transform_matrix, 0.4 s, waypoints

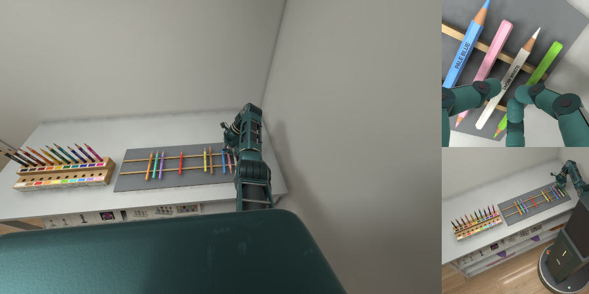R 155 551 59, 14 0 -99, 99 0 14, 12, tips 0 -25 152, 8 4 153, -8 5 153. Base. Head 85 52. Camera 36 75 717, 5 61 -79, 100 -9 0
matrix: 0.002 0.990 0.142 0.155 1.000 -0.002 -0.001 0.551 -0.001 0.142 -0.990 0.059; gripper: 0.012; thumb: 0.000 -0.025 0.152; index: 0.008 0.004 0.153; middle: -0.008 0.005 0.153
base: 0.000 0.000 0.000
head: 1.483 0.906

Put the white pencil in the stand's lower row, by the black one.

matrix: 0.002 0.990 0.141 0.161 1.000 -0.002 0.001 0.552 0.001 0.141 -0.990 0.032; index: 0.006 0.004 0.152; middle: -0.007 0.004 0.153
head: 1.481 0.907
